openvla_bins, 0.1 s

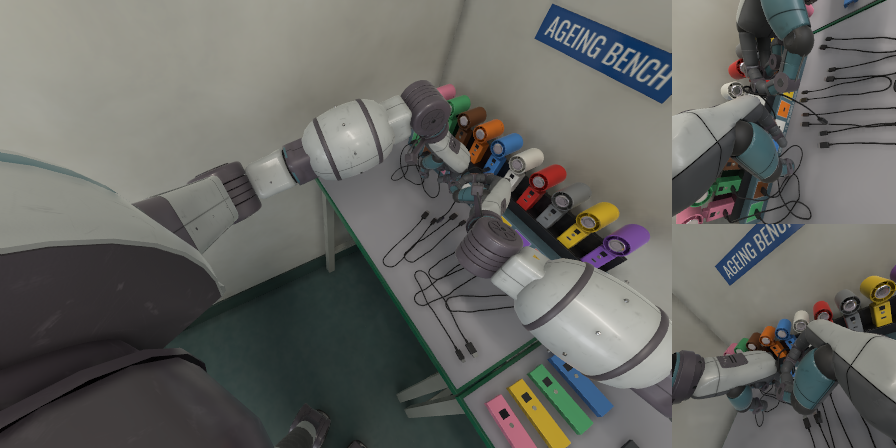R 305 -106 708, -30 -44 85, 94 -28 18, 0, tips 24 48 133, 28 63 135, 9 56 78. L 271 -133 802, -7 25 96, -97 -24 -1, 12, tips 21 -35 153, 23 -81 155, 9 -54 92. Base. Camera 743, 0 -57 -82

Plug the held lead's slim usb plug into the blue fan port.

125 127 127 129 128 130 0 128 128 128 128 128 128 128 128 128 124 130 131 111 123 110 25 128 128 128 128 128 128 128 128 128 128 128 128
